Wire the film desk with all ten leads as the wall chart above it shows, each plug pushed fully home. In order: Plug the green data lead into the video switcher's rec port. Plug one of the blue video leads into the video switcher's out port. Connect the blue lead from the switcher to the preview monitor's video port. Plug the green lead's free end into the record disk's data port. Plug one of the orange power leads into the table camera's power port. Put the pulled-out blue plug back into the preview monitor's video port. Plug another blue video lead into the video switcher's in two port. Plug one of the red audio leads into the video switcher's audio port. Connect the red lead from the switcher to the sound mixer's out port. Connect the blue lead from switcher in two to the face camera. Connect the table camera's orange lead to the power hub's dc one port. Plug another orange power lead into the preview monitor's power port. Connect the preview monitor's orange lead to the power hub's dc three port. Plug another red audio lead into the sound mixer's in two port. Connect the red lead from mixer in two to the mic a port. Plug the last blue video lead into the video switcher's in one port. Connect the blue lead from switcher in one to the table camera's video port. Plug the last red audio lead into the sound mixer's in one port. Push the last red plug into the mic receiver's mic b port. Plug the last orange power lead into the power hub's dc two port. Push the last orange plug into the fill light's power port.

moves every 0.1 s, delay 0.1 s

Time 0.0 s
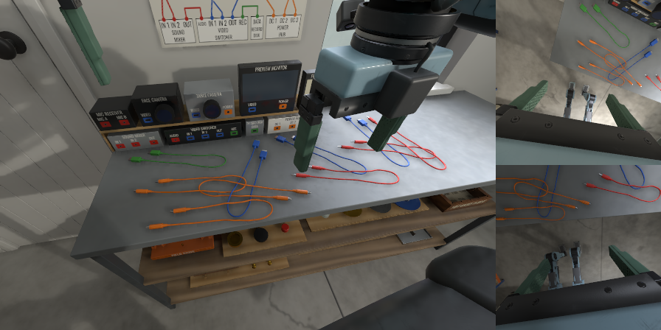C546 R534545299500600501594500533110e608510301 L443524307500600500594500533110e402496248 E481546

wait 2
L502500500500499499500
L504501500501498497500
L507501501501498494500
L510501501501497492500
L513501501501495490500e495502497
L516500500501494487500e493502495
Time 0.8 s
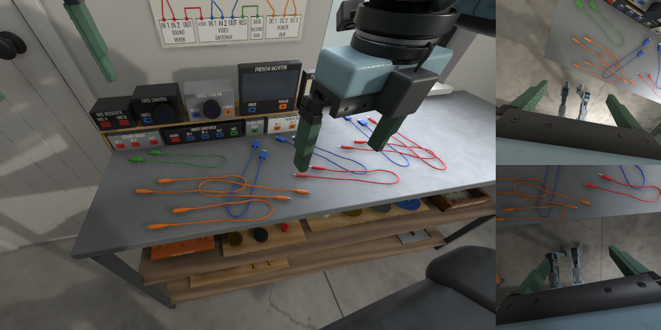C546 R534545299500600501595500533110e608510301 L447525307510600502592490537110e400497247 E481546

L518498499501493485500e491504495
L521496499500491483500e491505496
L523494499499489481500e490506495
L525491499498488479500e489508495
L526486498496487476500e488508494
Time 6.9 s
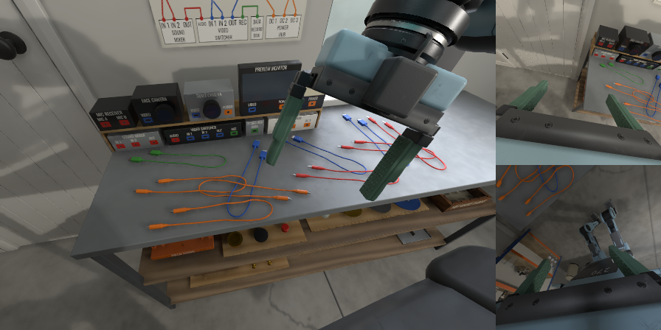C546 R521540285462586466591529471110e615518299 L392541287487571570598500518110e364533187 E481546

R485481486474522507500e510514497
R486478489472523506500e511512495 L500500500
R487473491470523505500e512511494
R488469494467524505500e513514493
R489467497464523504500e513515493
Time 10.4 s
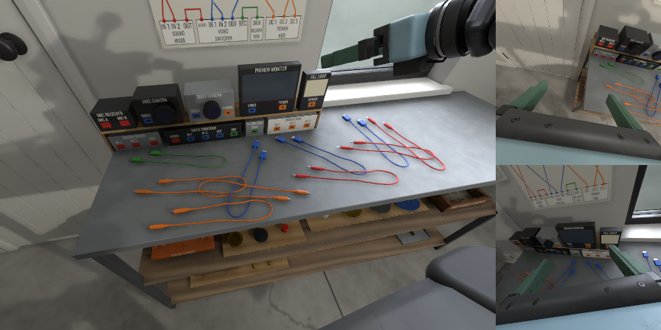C546 R549532349457551575587501550110e637535280 L392542287487571570598500518110e364534187 E481546

R508518490489502494500
R508516490490502494500
R507513490492502495500
R505510492493501496500
R504508494494500496500
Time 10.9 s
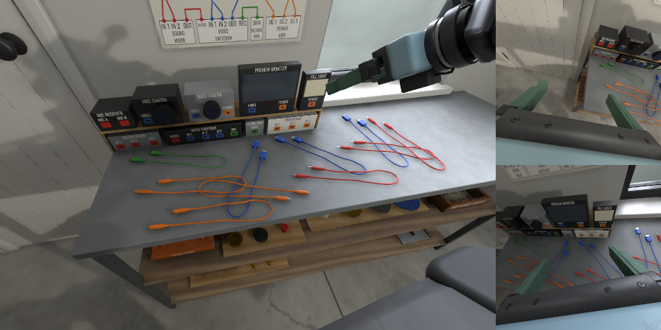C546 R553540343465567566589501546110e636535280 L392542287487571570598500518110e364534187 E481546

R503506495496500497500
R502504497498500498500
hold
R500501500499500500500
hold
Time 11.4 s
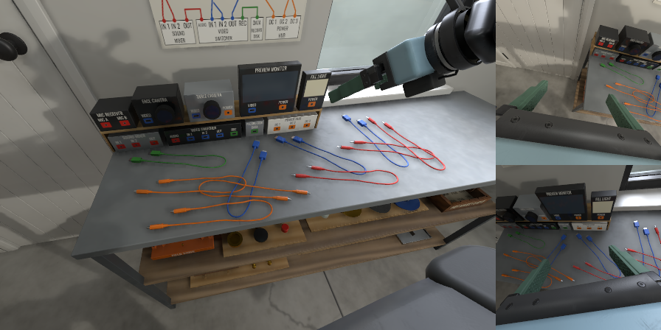C546 R554542342467571563589500546110e636535281 L392542287487571570598500518110e364534187 E481546

R500500500
hold
B500499500
B501497499
B502494499
B502490498
B503487497
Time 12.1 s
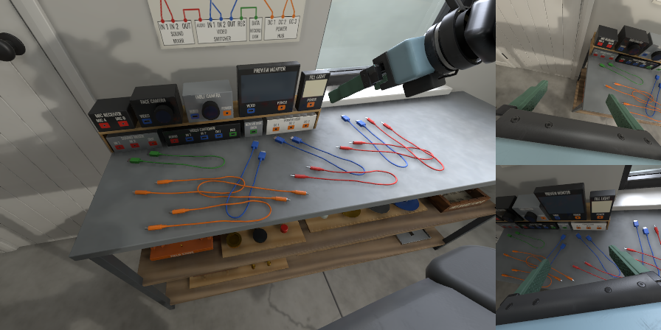C546 R554542342467571563589500546110e637535281 L392542287487571570598500518110e365534188 E481546

B503484497
B504481496
B505478496
B506475495
B506473494
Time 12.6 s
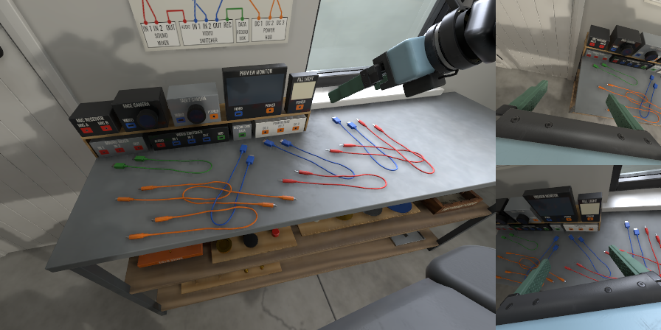C546 R554542342467571563589500546110e636535281 L392542287487571570598500518110e365534187 E481546

B506471494
B507469494
B507467493
B508465493
B508463493
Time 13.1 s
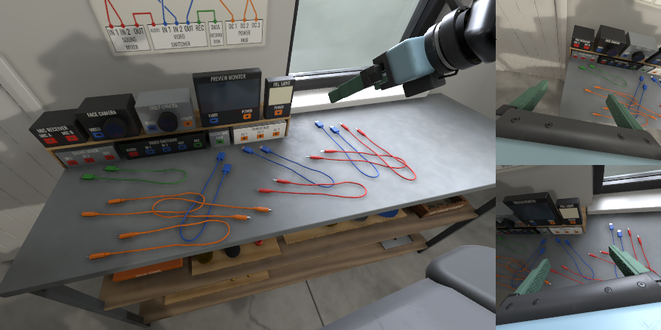C546 R554542342467571563589500546110e636535281 L392542287487571570598500518110e365534187 E481546

B508462492
B508462492
B509461492
R500500500 B509461492
B508461492
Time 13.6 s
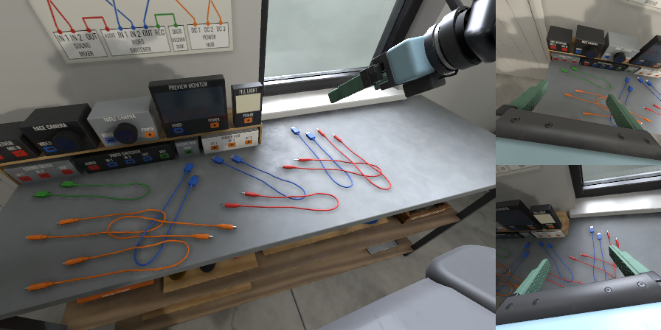C546 R554542342467571563589500546110e638535281 L392542287487571570598500518110e366534189 E481546

B508461492
B508461492
B509462492
B508463493
B508464493
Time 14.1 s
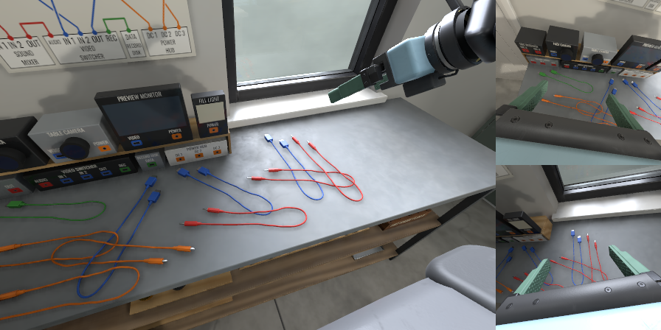C546 R554542342467571563589500546110e638535281 L392542287487571570598500518110e366534189 E481546

B507466493
B507467493
B507469494
B507472494
B506475495
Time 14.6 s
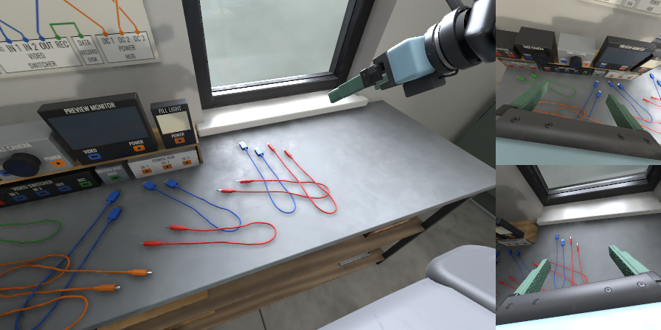C546 R554542342467571562589500546110e636535280 L392542287487571570598500518110e364534187 E481546

B505477495
B504479496
B504482496
B503485497
B503488498
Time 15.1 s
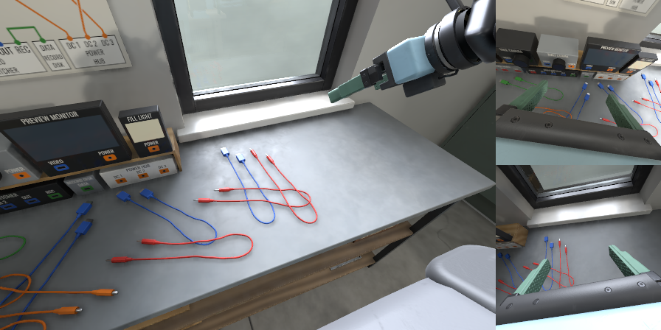C546 R554542342467571562589500547110e636535280 L392542287487571570598500518110e364534187 E481546

B502492498
B501495499
hold
hold
hold
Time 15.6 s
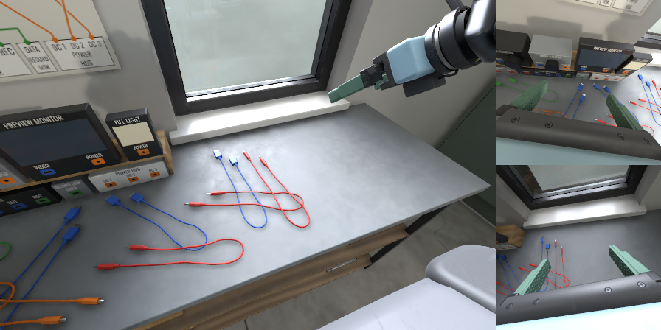C546 R554542342467571562589500546110e636535281 L392542287487571570598500518110e364534187 E481546

hold
hold
E502500
E519500
E548500
E582500
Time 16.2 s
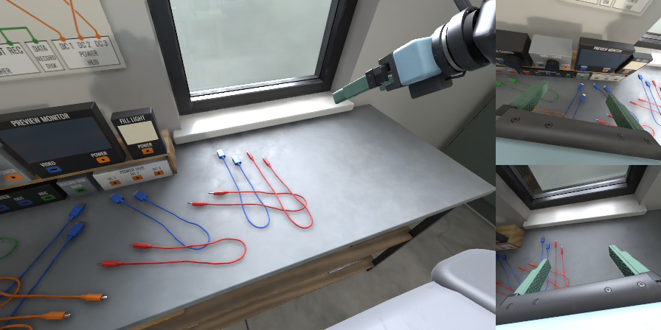C546 R566542336474571566593500536110e641535265 L399542298495571571600500507110e361534203 E487546

E605500
E611500
E596500
E564500
hold
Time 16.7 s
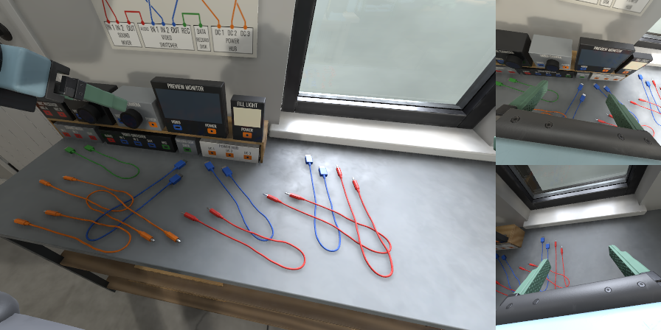C546 R607542294507571570599500490110e642535198 L442542338528571565592500460110e364534271 E515546

hold
hold
hold
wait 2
L489506507500496500460
L477513514500491500460
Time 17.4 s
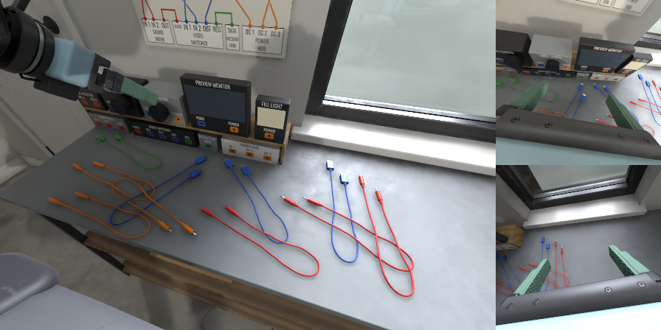C546 R610542290510571570599500485110e640535192 L445543341529571565591500458108e365534276 E517546

L466519520500486500460
L461521524500484500460
L456524527500482500464
L453526528500481500500
L453526527500481500500
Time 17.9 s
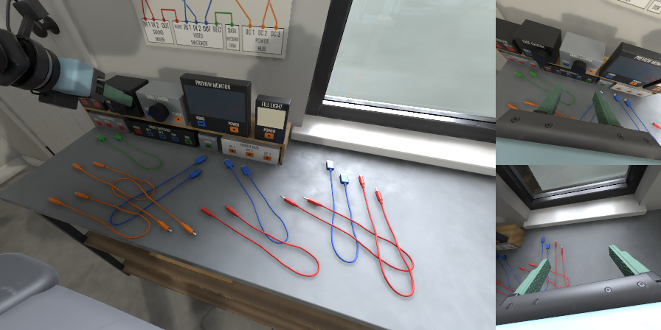C546 R610542290510571570599500485110e640535192 L423555355509571570599500487043e362537269 E517546

L453525527500481500500
L453526528500481500500
L453526528501480500500
L452526527500480500500
L454527526500481500500
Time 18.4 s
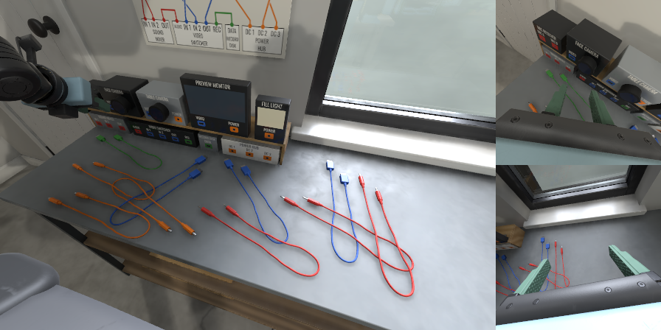C546 R610542290510571570599500485110e640535191 L400568368486571569598500520043e362540270 E517546

L456530526500482500500
L461532525501485500500e507504514
L470534522501489500500
L479533518501493500500
L488530513500496500500
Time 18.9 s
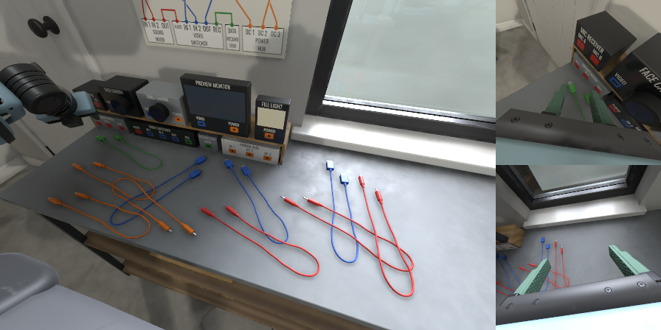C546 R610542290510571570599500485110e640535192 L378587382467571563588500547043e366543277 E517546

L495523509
L499513504
hold
hold
hold
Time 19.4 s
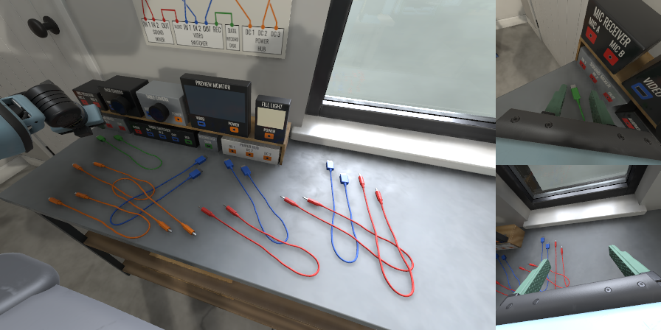C546 R610542290510571570599500485110e640535192 L377593384466571562588500548043e367545279 E517546

L500502500
L500504500
L500506500
L501506500
L501506500
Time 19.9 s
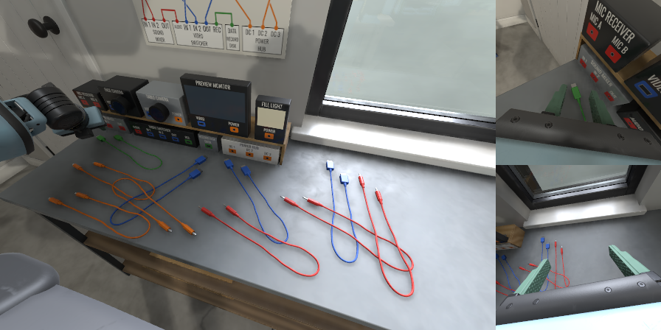C546 R610542290510571570599500485110e640535192 L377595384466571562588500548043e367545279 E517546

L500505500
L499505500
L500506500
L500506500
L500505500
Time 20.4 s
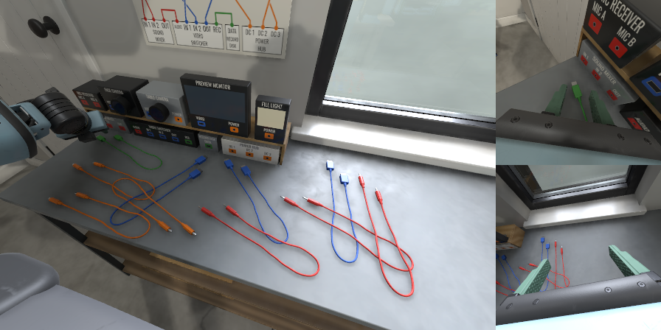C546 R610542290510571570599500485110e640535191 L377598384466571562588500548043e368546279 E517546

L500505500
L500506500
L500506500
L500505500
L500505500
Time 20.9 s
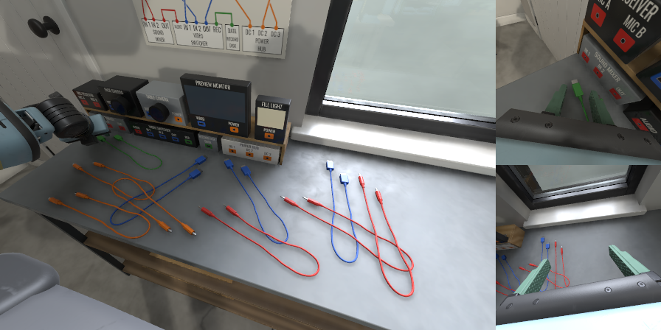C546 R610542290510571570599500485110e640535192 L377601384466571562588500548043e368547279 E517546

L500506501
L499506502
L499505502
L499504502
L498504502
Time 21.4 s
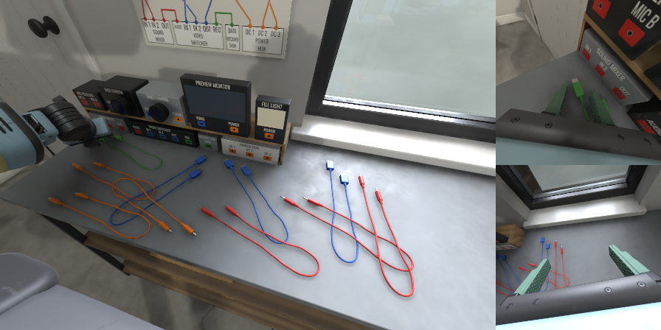C546 R610542290510571570599500485110e640535192 L376604385466571562588500548043e369548280 E517546

L498504503
L498505503
L499506503
L500501500
hold
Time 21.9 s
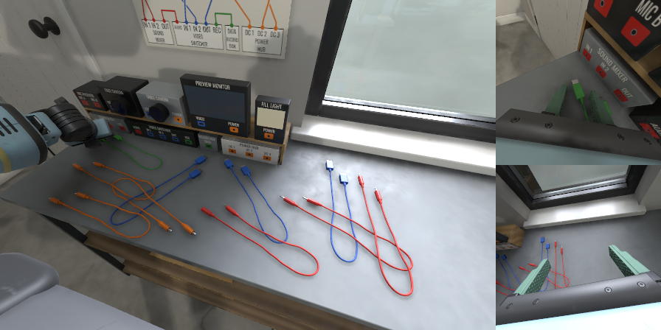C546 R610542290510571570599500485110e640535192 L376604386466570562588500548043e369548281 E517546

hold
hold
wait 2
L500501500500500500460
L500501500500500500460
L500501500500500500460
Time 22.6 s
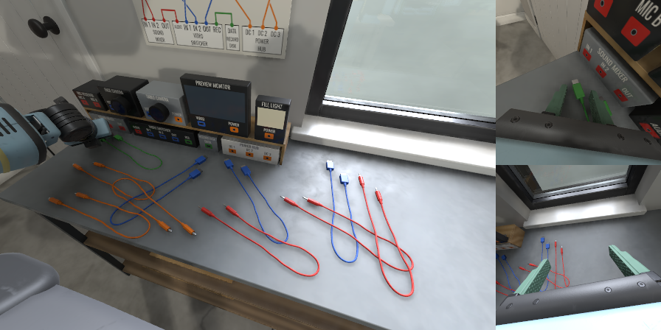C546 R610542290510571570599500485110e640535192 L376604385466570562588500548020e369548281 E517546

L500501500500500500472
hold
hold
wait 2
L501487498
L502473496
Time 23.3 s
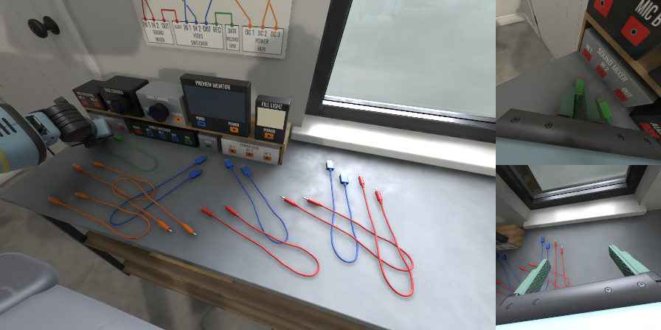C546 R610542290510571570599500485110e640535191 L376603385466570562588500548014e368548280 E517546

L502459494500502500500
L503453492500504500500
L502448490500508500500
L501446488499513500500
L499445487500518500500
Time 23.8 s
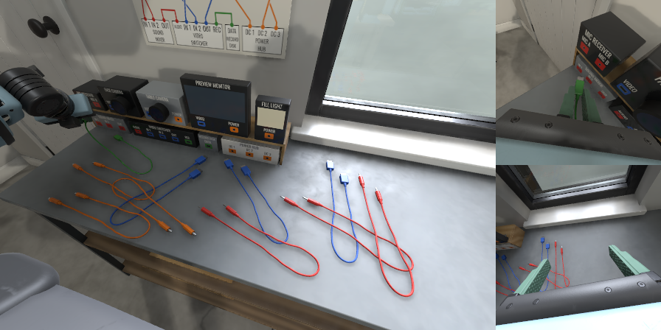C546 R610542290510571570599500485110e640535191 L377574379476571566594500533014e363541273 E517546

L499446486500521499500
L499447485500523499500
L499447485500524500500
L498447484500524500500
L498446484500524500500
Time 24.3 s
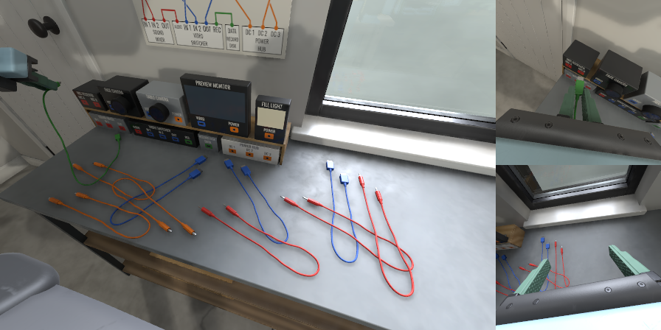C546 R610542290510571570599500485110e640535192 L377548372504571570600499495014e359537263 E517546

L498446483500524500500
L499447482500524500500
L503449479500523501500
L508453474500521501500e509490515
L517464466500517500500e503491503
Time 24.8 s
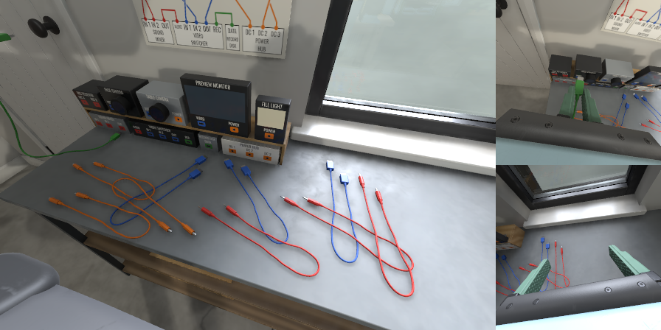C546 R610542290510571570599500485110e640535191 L379518359535570562587499451014e362534269 E517546

L525475459500512500500
L530487457499506500500
L534495456499502500500
L538503458
L539509462
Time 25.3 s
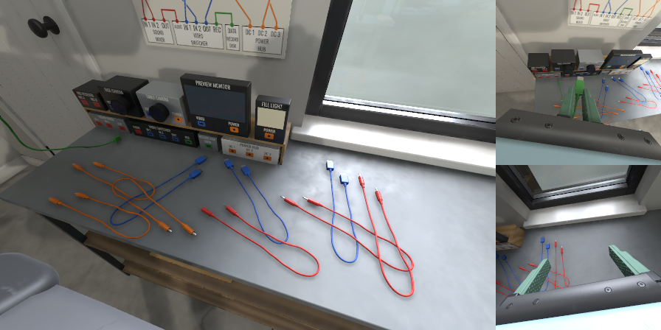C546 R610542290510571570599500485110e640535192 L396513336540571559583500444014e358534260 E517546

L540520472499498500500
L541531484499496500500
L537540498500495500500e495507486
L532544509500495499500
L529546515500495499500
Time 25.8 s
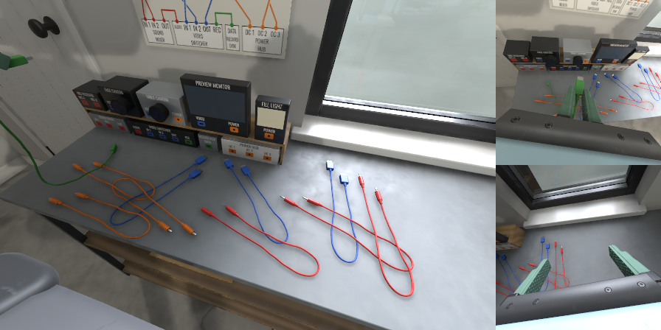C546 R610542290510571570599500485110e640535192 L416532332535571561587500450014e355537251 E517546

L528548517500495500500
L528548518500495500500
L528548518500494499500
L527548518500494499500
L527547518500495500500
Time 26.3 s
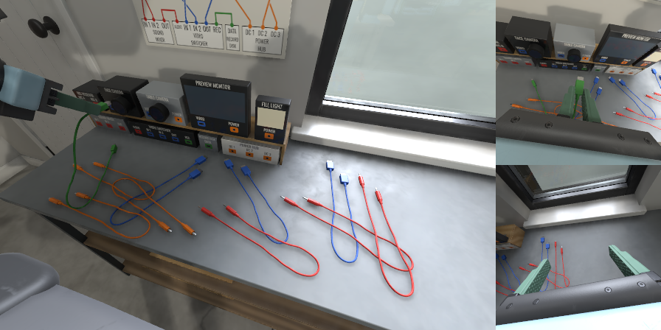C546 R610542290510571570599500485110e640535192 L430557342529571564591499459014e357537257 E517546

L528547518500495500500
L527547518500494500500
L526547519500495500500
L525547520500495499500
L523546522501496499500e520514532
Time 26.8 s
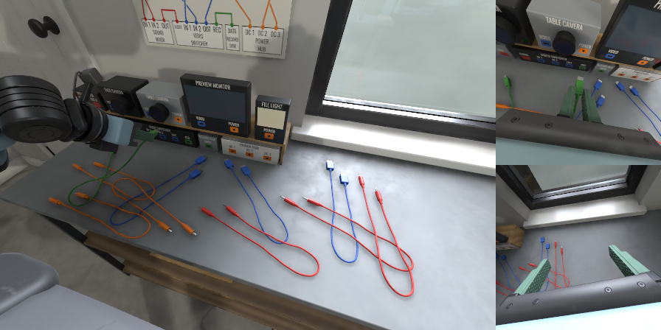C546 R610542290510571570599500485110e640535192 L443579351523571566594499467014e364542275 E517546

L520544523501497500500e521513530
L516539522500498500500
L512533520
L507524516
L504517512
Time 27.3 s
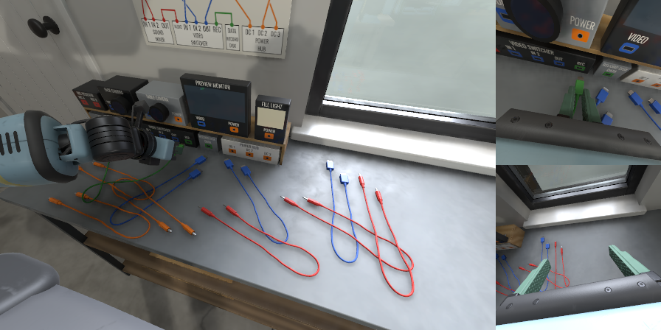C546 R610542290510571570599500485110e640535191 L451599363521571567595500470014e373549286 E517546

L502509506
hold
hold
L500500500
hold
L500500503
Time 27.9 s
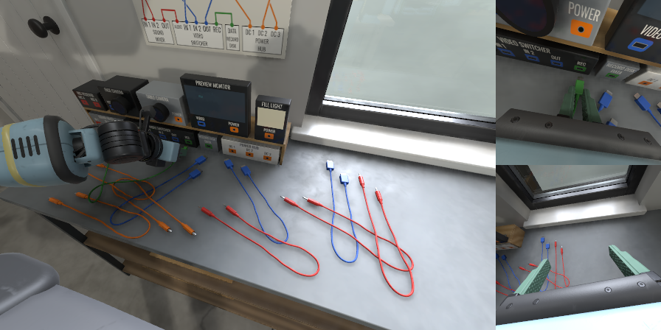C546 R610542290510571570599500485110e640535192 L451601364521571567595500470014e374550287 E517546

L499500505
L499499505501499500500
L499499505
L500500505
L501500506
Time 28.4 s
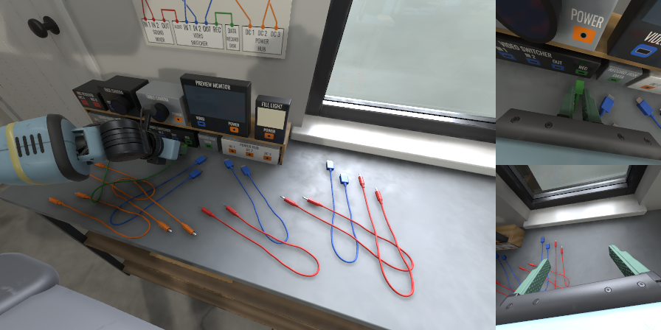C546 R610542290510571570599500485110e640535192 L451601367521571568596500471014e375550288 E517546

L501500506
L502500505
L502500505
L502499505
L501500506
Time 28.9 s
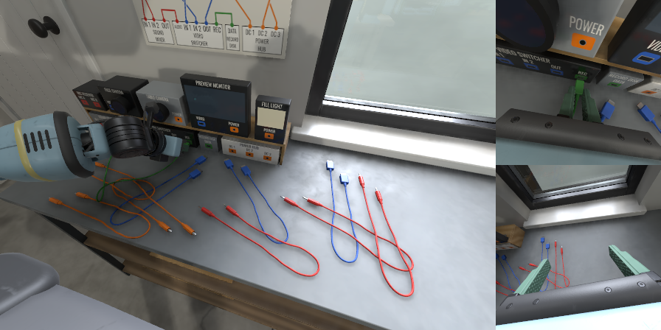C546 R610542290510571570599500485110e640535192 L451601369521571567596500471014e377550290 E517546

L502500507
L502500508
L502500509
L502500511
L503500511
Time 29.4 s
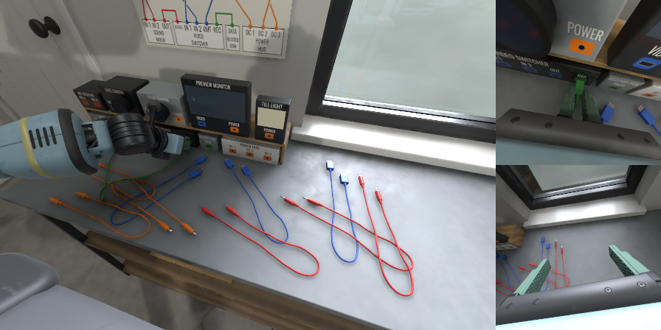C546 R610542290510571570599500485110e640535192 L452601371521571567596500471015e378551291 E517546

L503500511
L500501501500500500500
L500501501501500500500
hold
hold
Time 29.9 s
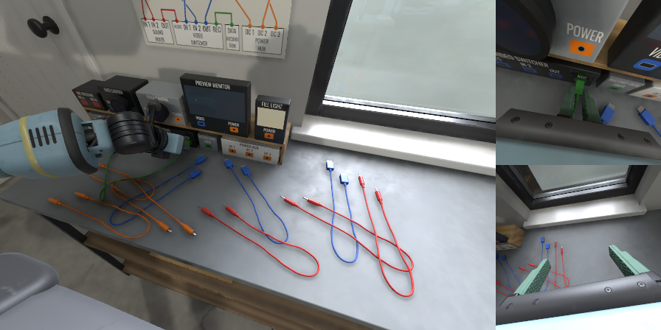C546 R610542290510571570599500485110e640535192 L452601371520572567596500471014e378551291 E517546

hold
hold
L500500500
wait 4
L500500500500500500519
hold
hold
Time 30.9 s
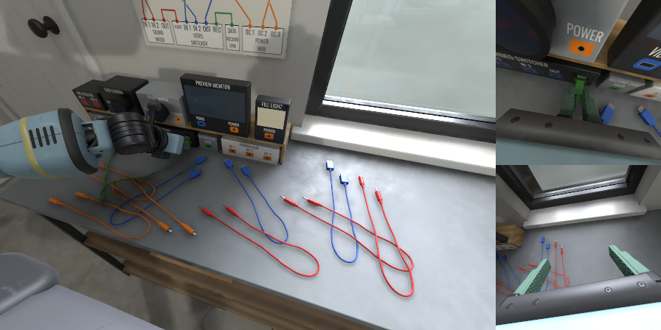C546 R610542290510571570599500485110e640535192 L452601371520571567596500471031e378551291 E517546

hold
L499496496501500500500
L497486488
L497476478501504500500
L502471471501511500500
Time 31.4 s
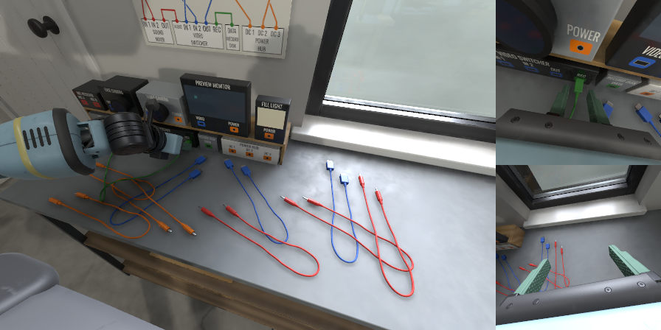C546 R610542290510571570599500485110e640535191 L451595366522571567595500469033e374549288 E517546

L509474471500518500500
L518484477500523500500
L523500487500524500500
L523516496500520499500
L519526501500514499500
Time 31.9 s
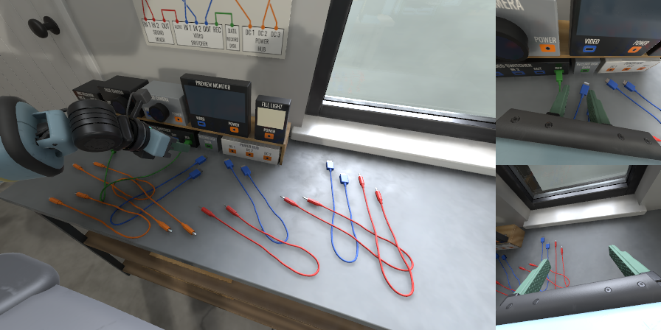C546 R610542290510571570599500485110e640535192 L460591356545570555577500436033e371546284 E517546

L513527504
L507520505
L502510502
hold
hold
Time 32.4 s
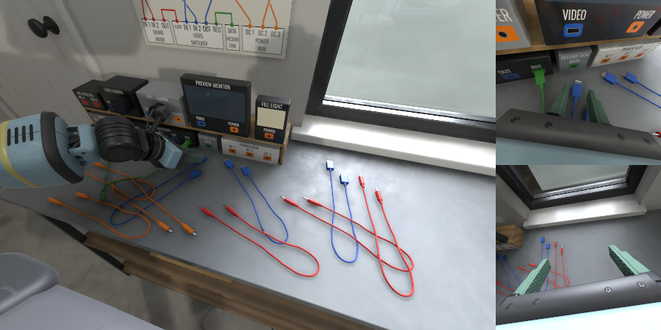C546 R610542290510571570599500485110e640535191 L464599357549570552573500432033e373550286 E517546

hold
L500501501500501501503e501496502
L501503501
L501504501
L500506500
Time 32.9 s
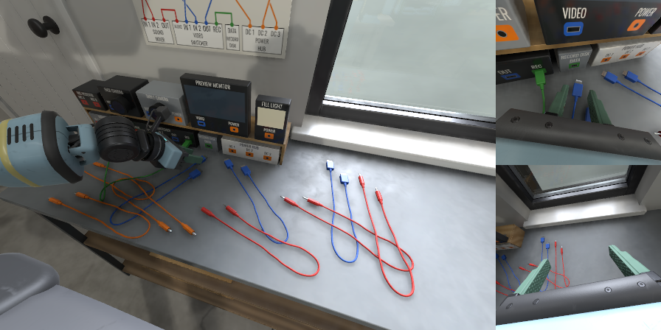C546 R610542290510571570599500485110e640535192 L464600357549570552573501431036e374549287 E517546

L500506501499500500500
L501505501
L501505501
L501505501
L501505501
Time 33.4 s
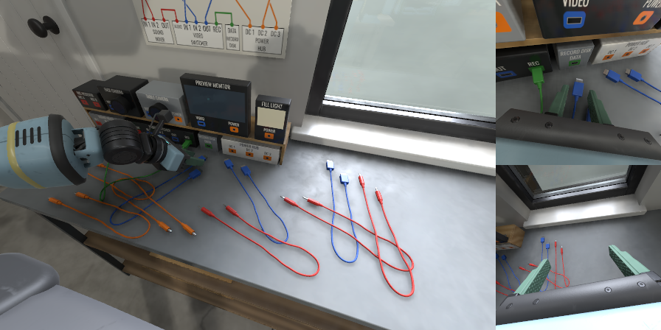C546 R610542290510571570599500485110e640535192 L464603358549571551573500431036e375550288 E517546

L502504502
L502504502
L502504503
L502504503
L503505503
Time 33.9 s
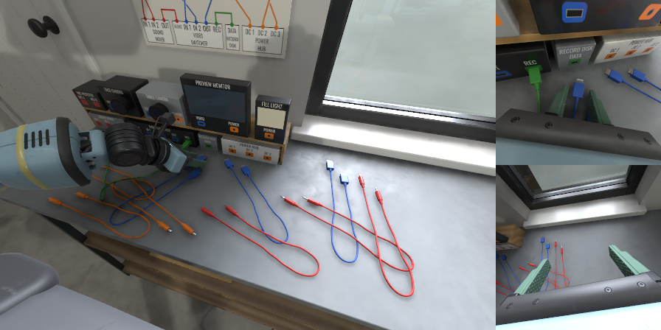C546 R610542290510571570599500485110e640535192 L465605359549571551573500431037e376551289 E517546

L500501501
L500501500
hold
hold
hold
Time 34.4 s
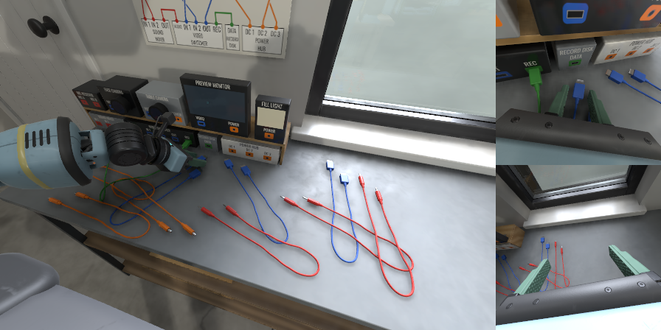C546 R610542290510571570599500485110e640535192 L465604359549571551573500431036e376551289 E517546

hold
L501501500500500500464
hold
L500501500
hold
hold
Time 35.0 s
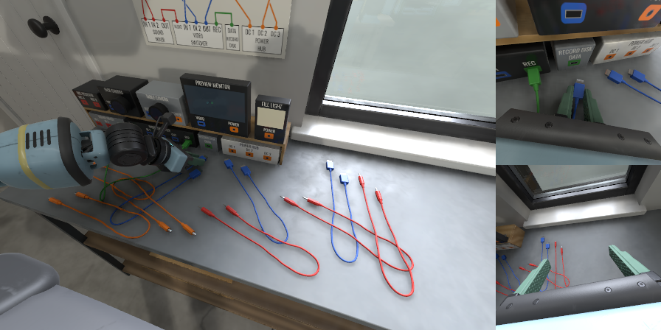C546 R610542290510571570599500485110e640535192 L465604359549571551573500431019e376551289 E517546

L498491499
L496478497
L491465496500497500500
L483458496500494500500
L470465499500488500500
